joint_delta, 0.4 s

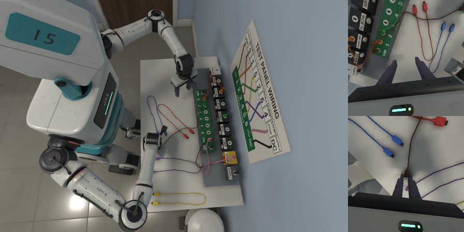R joints 83 29 -112 118 -107 71 35, 330 -90 15, 0 0 -100, 85 -52 0, 15. L joints 74 54 -74 113 -97 96 12, 420 240 138, 0 0 -100, -71 -70 0, 65. Torso joints 330. Base. Camera 446 -267 1069, -5 35 -93, 99 16 1

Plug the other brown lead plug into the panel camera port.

R510516513512516496484485 L499487501526476492575500 B500500500
